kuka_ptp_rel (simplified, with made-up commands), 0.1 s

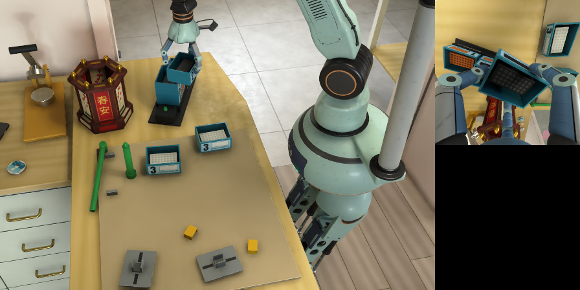R joints 36 20 104 4 52 -98, 386 -271 203, 0 1 -100, 50 87 1, 81, tips 0 -45 146, 43 25 147, -43 25 147. Torso joints 316. Base. Camera 524 940 1046, -14 -70 -70, -98 19 1

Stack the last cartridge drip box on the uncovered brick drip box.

PTP_REL {A1 2.45, A2 2.25, A3 -4.89, A4 0.09, A5 2.93, A6 -3.89}
GRIP(65.4)
